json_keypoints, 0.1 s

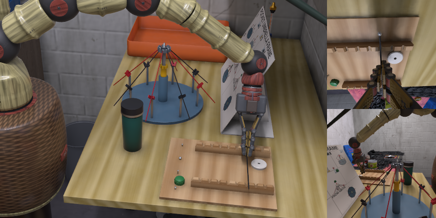R 793 57 920, 1 -42 -91, 100 1 0, 1. Camera 651 -1213 1831, -9 85 -52, 99 12 2
{"arm": {"points": [791.5, 107.9, 1029.0, 781.9, 57.3, 920.1, 803.3, 57.6, 920.2]}}

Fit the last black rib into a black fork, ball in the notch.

{"arm": {"points": [772.9, 118.8, 1076.0, 772.3, 67.4, 967.1, 792.0, 71.0, 967.2]}}
